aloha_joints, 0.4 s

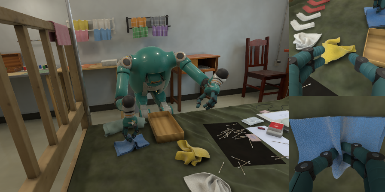R joints 71 26 8 84 18 -115 82, 602 -287 50, 1 -1 -100, 27 -96 2, 3, tips 0 -5 146, 12 14 147, -12 15 148. L joints 81 39 -5 84 72 -80 35, 704 110 236, 34 -71 -62, -94 -24 -25, 42, tips 0 30 146, 12 -29 147, -12 -29 146. Torso joints 171. Base. Camera 1448 -365 597, -93 19 -32, 22 97 -6
[1.422, 0.685, -0.079, 1.461, 1.251, -1.394, 0.617, 0.33, 0.000, 0.030, 0.146, 0.012, -0.029, 0.147, -0.012, -0.029, 0.146, 1.233, 0.461, 0.131, 1.468, 0.315, -2.011, 1.437, 0.02, 0.000, -0.005, 0.146, 0.012, 0.014, 0.147, -0.012, 0.015, 0.148, 0.171, 0.000, 0.000, 0.000]

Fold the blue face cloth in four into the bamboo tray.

[1.421, 0.685, -0.079, 1.460, 1.251, -1.394, 0.616, 0.33, 0.000, 0.030, 0.146, 0.012, -0.030, 0.147, -0.012, -0.029, 0.147, 1.252, 0.612, -0.017, 1.497, 0.545, -2.012, 1.594, 0.00, 0.000, 0.008, 0.140, 0.012, 0.003, 0.143, -0.012, 0.003, 0.143, 0.171, 0.000, 0.000, 0.000]
